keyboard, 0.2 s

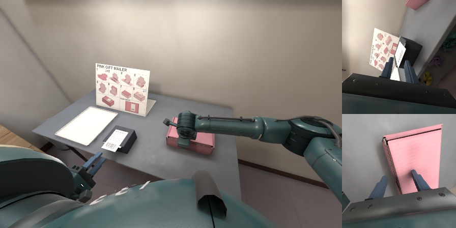R 69 479 317, 8 94 32, 24 -33 91, 65. L -299 470 219, 28 16 95, 5 98 -18, 30. Base. Head 14 44. Camera 565, 0 69 72, 100 0 0

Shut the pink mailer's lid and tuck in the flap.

R> f2 s1 k1 L> a7 f7 s7 i1 e1 j4
